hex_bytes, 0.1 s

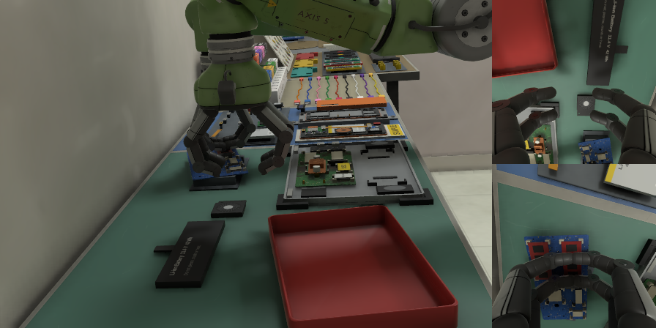R -64 300 1096, -1 100 0, 99 1 14, 0, tips 18 -7 128, 18 4 128, -18 5 128, -18 -6 128. L -26 246 784, 0 100 0, -99 0 12, 48, tips 18 32 132, 18 -32 131, -18 -32 131, -18 32 131. Base. Camera 324, -2 29 96, 100 8 0

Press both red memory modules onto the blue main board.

7F180C82C800800800FFF8007CC81A80084D82680084D8278007B38268008008008008008009E1800800800800800800800800800800800800800800800
